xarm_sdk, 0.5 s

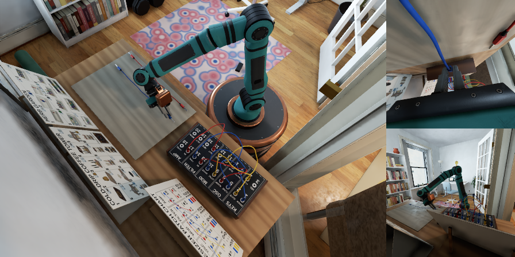R 569 -262 62, 16 78 -60, -98 19 -2, 12. Base. Camera 1005 149 1113, -39 -23 -89, -60 79 6
arm.set_servo_cartesian([568.6, -262.3, 61.6, -178.3, 53.0, -99.6])
arm.set_gripper_position(95)
base.move(0.0, 0.0, 0.0)

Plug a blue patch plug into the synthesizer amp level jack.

arm.set_servo_cartesian([587.6, -228.6, 199.2, -182.3, 38.9, -103.9])
arm.set_gripper_position(2)
base.move(0.1, 0.1, 0.0)
